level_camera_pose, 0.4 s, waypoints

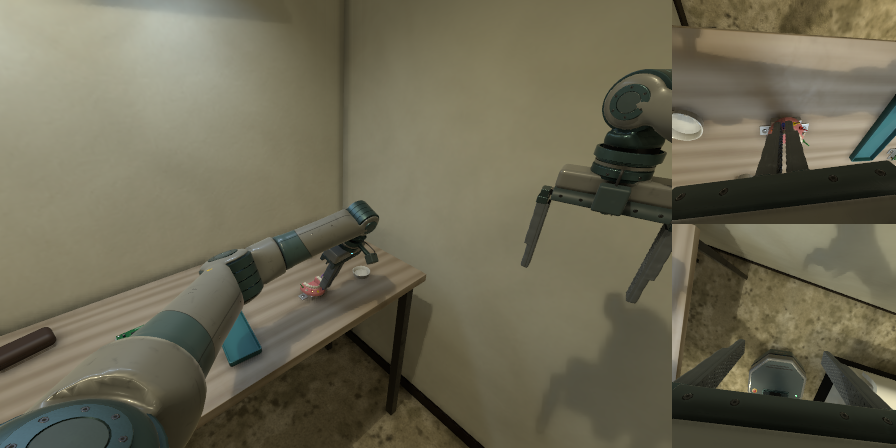R 385 294 400, 0 100 0, 76 0 -65, 128. L -31 571 733, -37 92 16, -62 -11 -77, 6. Camera 624, 0 45 89, 100 0 0
R596574350500600500576500435128 L492643433463592516438489423006

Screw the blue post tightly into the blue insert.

L492643433463591517458500409008
